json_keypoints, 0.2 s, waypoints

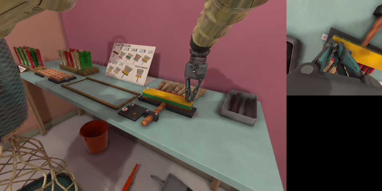R 717 -472 89, 0 -1 -100, -27 96 -1, 12. Base. Camera 175 -690 355, 65 62 -45, 70 -72 2
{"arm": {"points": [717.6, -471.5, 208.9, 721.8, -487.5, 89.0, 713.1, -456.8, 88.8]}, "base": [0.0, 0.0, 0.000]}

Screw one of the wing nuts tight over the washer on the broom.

{"arm": {"points": [718.0, -471.0, 205.1, 720.6, -481.5, 85.1, 715.1, -462.0, 85.0]}}
